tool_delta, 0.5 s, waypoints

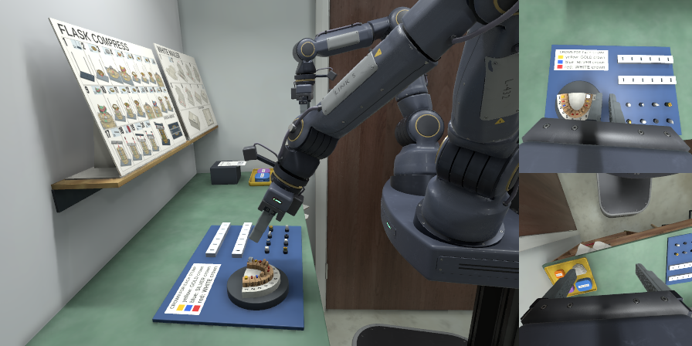R 150 109 1000, 0 100 0, -23 0 -97, 110. L -19 277 540, -49 87 10, 21 0 98, 12. Camera 368, -1 27 96, 100 5 0

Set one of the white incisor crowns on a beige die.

R500499500 L458662502511500481500
